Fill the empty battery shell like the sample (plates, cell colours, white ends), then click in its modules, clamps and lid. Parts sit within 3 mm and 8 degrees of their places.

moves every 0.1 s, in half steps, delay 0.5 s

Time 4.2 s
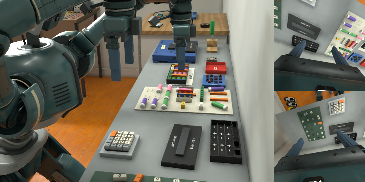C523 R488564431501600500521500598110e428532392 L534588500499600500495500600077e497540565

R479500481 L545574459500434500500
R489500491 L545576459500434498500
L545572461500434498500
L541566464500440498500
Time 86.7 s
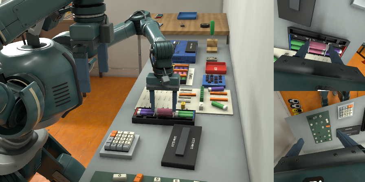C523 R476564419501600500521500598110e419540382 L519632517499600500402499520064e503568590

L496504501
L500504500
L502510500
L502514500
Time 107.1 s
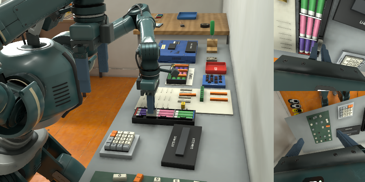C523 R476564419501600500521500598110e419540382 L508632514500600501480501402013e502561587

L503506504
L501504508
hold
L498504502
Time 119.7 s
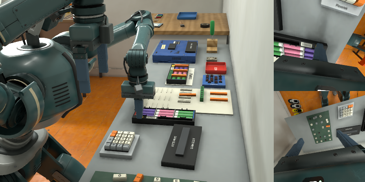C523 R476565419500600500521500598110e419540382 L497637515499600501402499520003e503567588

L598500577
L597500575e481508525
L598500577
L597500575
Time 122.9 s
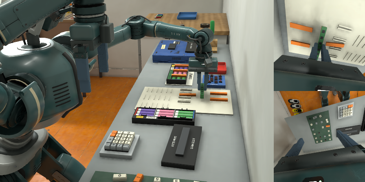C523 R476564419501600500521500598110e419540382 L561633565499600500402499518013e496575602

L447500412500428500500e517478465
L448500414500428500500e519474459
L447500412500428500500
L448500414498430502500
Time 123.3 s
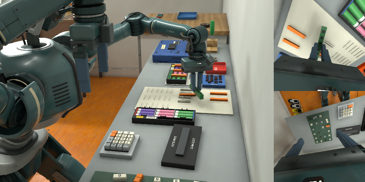C523 R476564419501600500521500598110e419540382 L552629550500600500403500475013e497571601

L452500420498434502500
L458502431498442500500
L469510450500460500500
L482518470500476500500
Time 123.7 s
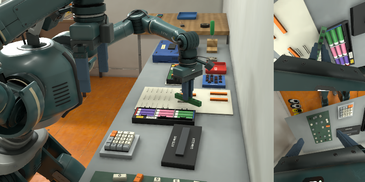C523 R476564419501600500521500598110e419540382 L541629531500600501429501430013e500567594

L492514487500488500500
hold
L500500500
hold
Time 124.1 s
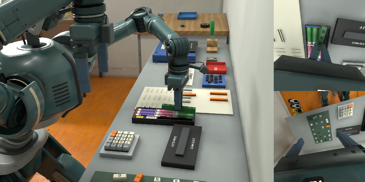C523 R476564419501600500521500598110e419540382 L531629514500600500469500405013e504563583

hold
L498506500498500500500
L496512499496500503500
L496514501
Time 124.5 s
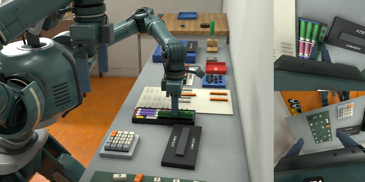C523 R476564419501600500521500598110e419540382 L528632510500600501480501402013e506563580

L500510500
L501506504
L501504506
L501506504
hold
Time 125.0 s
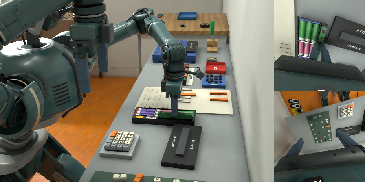C523 R476564419501600500521500598110e419540382 L528633510499600499480499402013e506564581

L502506500
L506504499
L506504499
L504506499
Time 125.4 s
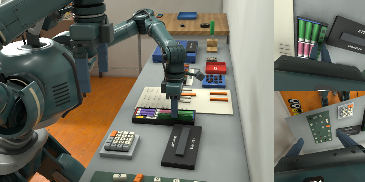C523 R476564419501600500521500598110e419540382 L528634510499600499480498402013e506565581

L502510500
L500512500
hold
hold
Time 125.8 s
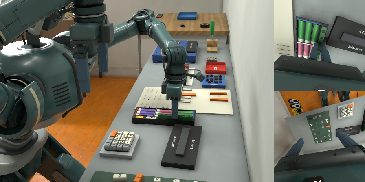C523 R476564419501600500521500598110e419540382 L528635510498600499480499402013e506565581

hold
L500500500500500500510
L500500500500500500507
hold
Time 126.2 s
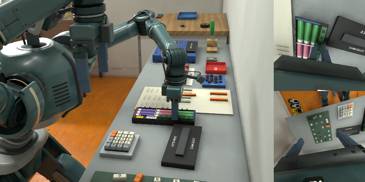C523 R476564419501600500521500598110e419540382 L528637510498600499480499402013e506566581

hold
L500498498
L500494498
L500492500500500500480
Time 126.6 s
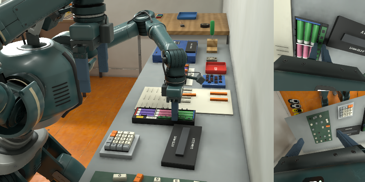C523 R476564419501600500521500598110e419540382 L528637510499600499480499402019e506566581

Le496490501
hold
hold
L500506498
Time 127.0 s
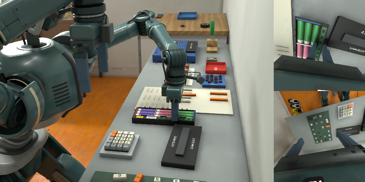C523 R476564419501600500521500598110e419540382 L528637510499600499480499402020e506566581

L500516498502500498500
L500524500
L500530500
L500534502
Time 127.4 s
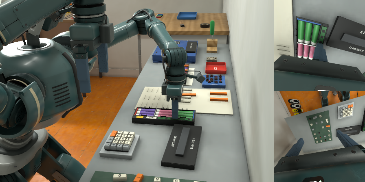C523 R476564419501600500521500598110e419540382 L528636510499600499480499402000e506565580

hold
hold
hold
hold
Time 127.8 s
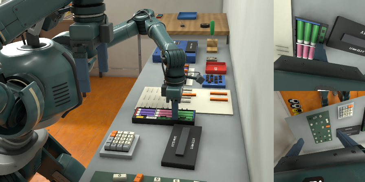C523 R475564419501600500521500598110e419540382 L528637510500600500480500402000e506565580

L500518500
L500500502500502502540
L507478507500506500540
L516462516500516500540
L537468533500536500540
L560488552500554500540
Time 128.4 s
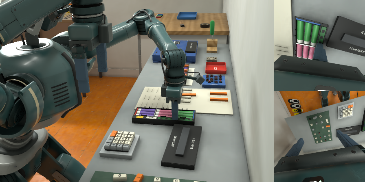C523 R475564419501600500521500598110e419540382 L528637510500600500480500402000e506565580

L571498563500564498540
L574500564500568498540
L574500564500568500534
L574500564500568500500e499512510
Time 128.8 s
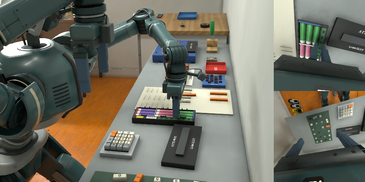C523 R476564419501600500521500598110e419540382 L530633511499600500474500403016e506564581

L574500566500570498500
L572500565502570498500
L572502565502570500500
L573500562500568500500
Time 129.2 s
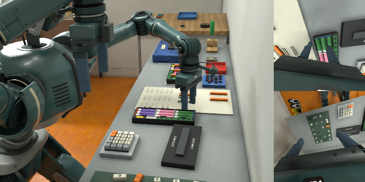C523 R476564419501600500521500598110e419540382 L544632524500600500435500424052e504568587

L567502557500562500500
L557504549500554498500
L539512533502538498500
L523522521502524500500
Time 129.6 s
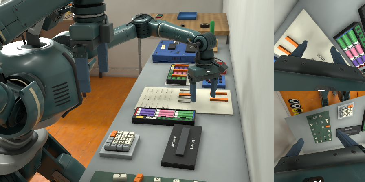C523 R476564419501600500521500598110e419540382 L559632538499600500407499464077e504571589

L511518509
hold
L500500500500500498500
hold
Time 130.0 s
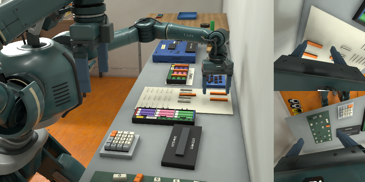C523 R476564419501600500521500598110e419540382 L573632550499600499400499509077e507575585

hold
L500508500
L500518500
L498524500
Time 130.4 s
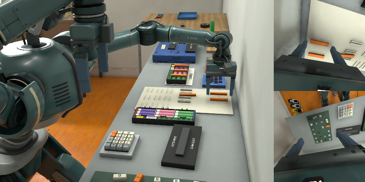C523 R476564419501600500521500598110e419540382 L576635553499600500402499520077e508577583

L500522500
L500516500
L500510500500500500460
L500504500500500500460
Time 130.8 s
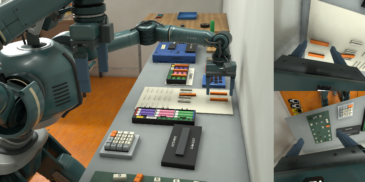C523 R476564419501600500521500598110e419540382 L576636553500600500402500520077e508578584

L500502500500500500460
L500500500500500500460
L500496500500500500490
L500476500500500500490
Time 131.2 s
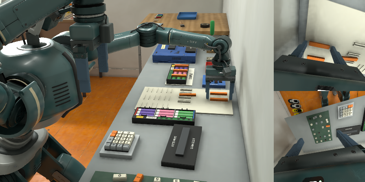C523 R476564419501600500521500598110e419540382 L576640553499600500402499520077e508579584

L495456497500496500490
L477454481500476500500
L459466463500452500500e486468518
L445482453500436500500
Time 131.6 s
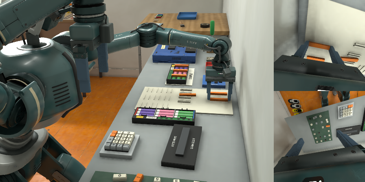C523 R476564419501600500521500598110e419540382 L576641553499600500402499520067e508579584

L438494446498430500500
L436502446498428500500
L438500446500426500500
L438500446500426502500
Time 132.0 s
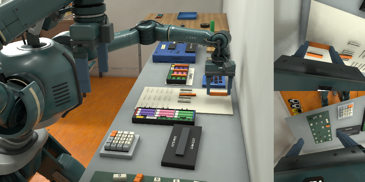C523 R476564419501600500521500598110e419540382 L574633552500600500401500512067e507576585

L436500446498426502500
L436502446498426500500
L438500446500428500500e500480488
L445500451500436502500e502478484
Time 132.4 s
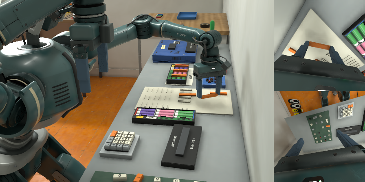C523 R476564419501600500521500598110e419540382 L560631539500600500409500458067e504571589

L452500460500446502500
L466506472498460500500
L479512481498474500500
L491510491500488502500
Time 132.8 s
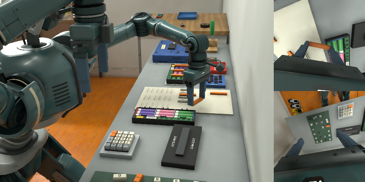C523 R476564419501600500521500598110e419540382 L548631529500600500439500421067e503569589

hold
hold
L502506500
L502512500500498500500
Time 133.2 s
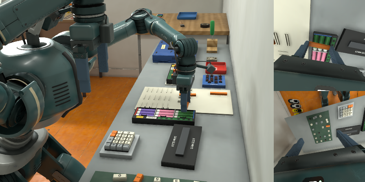C523 R476564419501600500521500598110e419540382 L538632520500600500475500403067e504565586

L502514500
L500510500
L496506501
L492506501
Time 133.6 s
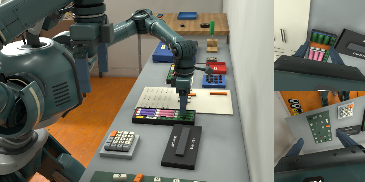C523 R476564419501600500521500598110e419540382 L537633519499600500480500402067e504566585

L494506501
hold
L500502500
L500504500
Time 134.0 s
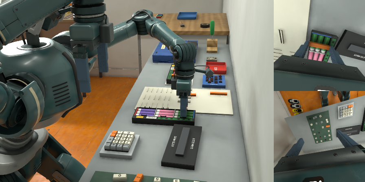C523 R476564419501600500521500598110e419540382 L537635519499600500481500402067e505567585

L502502500
hold
hold
L500502500
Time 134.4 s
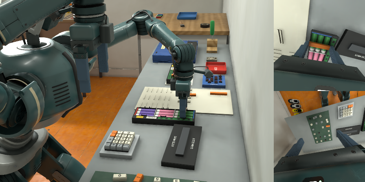C523 R476564419501600500521500598110e419540382 L537636519499600501480500402067e505567585

L500502500500500500510
L500502500500500500508
hold
hold
L500498500
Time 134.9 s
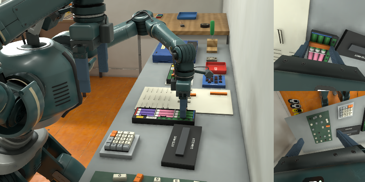C523 R476564419501600500521500598110e419540382 L537636519499600500481500402067e505567585

L500490500
L500482500500500500460
L500486500500500500460
L500496500500500500460
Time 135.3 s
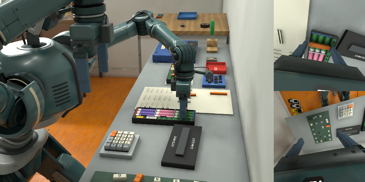C523 R476564419501600500521500598110e419540382 L537636519499600501481500402075e505567585

L500500500500500500460
L500500500500500500460
L500500500500500500460
hold
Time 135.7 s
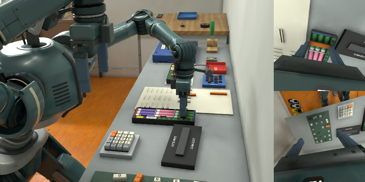C523 R476564419501600500521500598110e419540382 L537634519499600500481500402062e505566585

hold
hold
hold
L500502500
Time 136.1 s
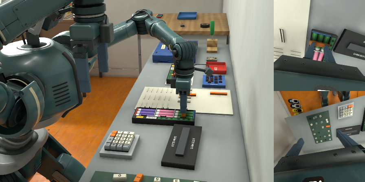C523 R476564419501600500521500598110e419540382 L537634519499600500481500402022e505566585

L502510500
L502520500
L502526500
L500532500
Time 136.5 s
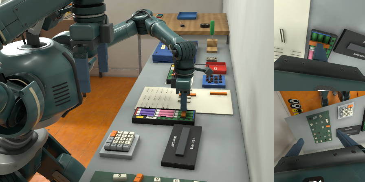C523 R476564419501600500521500598110e419540382 L537634519499600500481500402000e505566585

L500532500
hold
hold
hold
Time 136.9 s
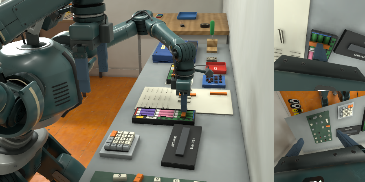C523 R476564419501600500521500598110e419540382 L537635519500600500481500402000e505567585

L502516500
L503500504498502502540
L512486512498512500540
L522476525500524498540
L538480543500540498540
L553492559500556500540e489506524
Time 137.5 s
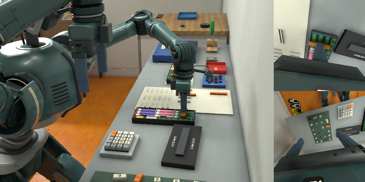C523 R475564419501600500521500598110e419540382 L537635519500600500481500402000e505567585

L560500570500564500540
L563498572500566500539
L565500572502568500500
L565502572502568498500
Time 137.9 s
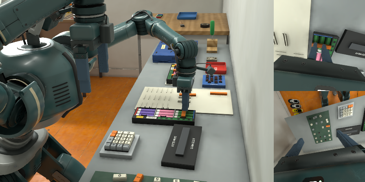C523 R476564419501600500521500598110e419540382 L539633522499600500472500404021e504567587

L563500572500568498500
L561500572500568500500
L563500572500568500500
L562502568500566500500
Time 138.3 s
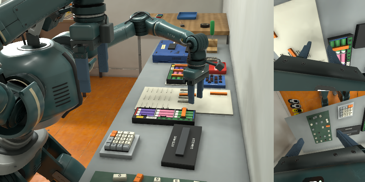C523 R476564419501600500521500598110e419540382 L551631536499600500434499425057e502570592

L555502563500560498500
L548504554502554498500
L534512538502538498500
L519522522500522500500
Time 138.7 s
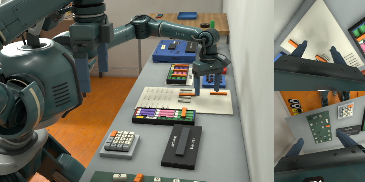C523 R476564419501600500521500598110e419540382 L565631552499600500406499466078e502573593

L510518511500510500500
hold
hold
hold
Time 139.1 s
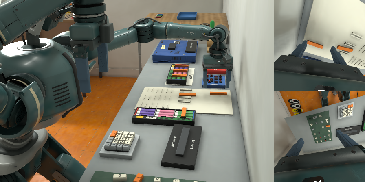C523 R476564419501600500521500598110e419540382 L578632566499600500401499513078e506577587

L500508498
L500518498
L500524498
L500522500
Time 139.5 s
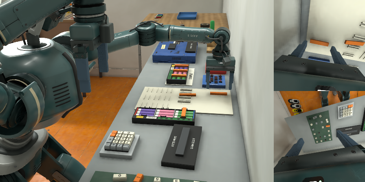C523 R476564419501600500521500598110e419540382 L579635568499600500402499520078e507578586

L500516500
L500510500500500500460
L500504500500500500460
L500502500500500500460
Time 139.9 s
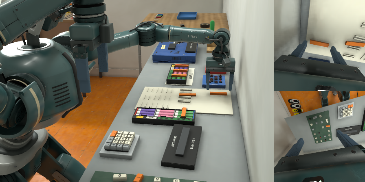C523 R476564419501600500521500598110e419540382 L579637568499600500402499520078e507579586

L500500500500500500490
L500496500500500500490
L500476498500500500490
L493454495500496500500e493472505
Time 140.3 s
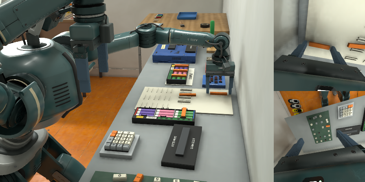C523 R476564419501600500521500598110e419540382 L579640568499600500402499520075e507581587

L471454478500478500500
L444468459500458500500
L428484447500446500500
L421494442500440500500
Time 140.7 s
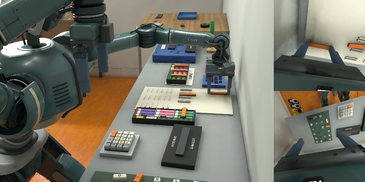C523 R476564419501600500521500598110e419540382 L579639568499600500402499520067e507580587

L419500439498438500500
L421500438498438500500
L419500439498438502500e488484512
L419502439500438502500
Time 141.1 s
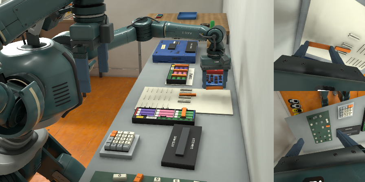C523 R476564419501600500521500598110e419540382 L569631560500600500400500494067e502574594

L419500439500438502500
L421500438498440500500
L421500438498440500500
L421500440498440502500
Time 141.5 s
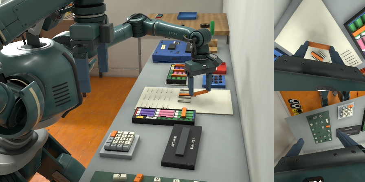C523 R476564419501600500521500598110e419540382 L554631549501600500411501455067e499572599

L428500445500444502500e509478477
L439502454500452502500
L455506466500464500500
L471510480498476500500
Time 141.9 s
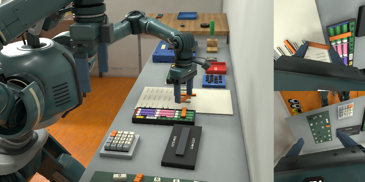C523 R476564419501600500521500598110e419540382 L537631535500600500439500421067e497569599

L487508492
hold
hold
L502500500
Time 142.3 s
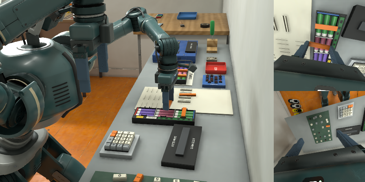C523 R476564419501600500521500598110e419540382 L522631524500600501473501404067e499565595

L502502500
L502506500
L502512500
L502512500
L500510500
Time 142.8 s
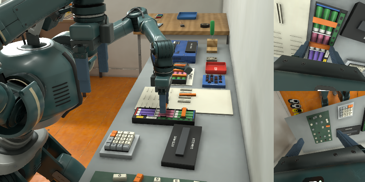C523 R476564419501600500521500598110e419540382 L520633523500600500480500402067e499565594

L496508501
L492506501
L492508501
L498506500
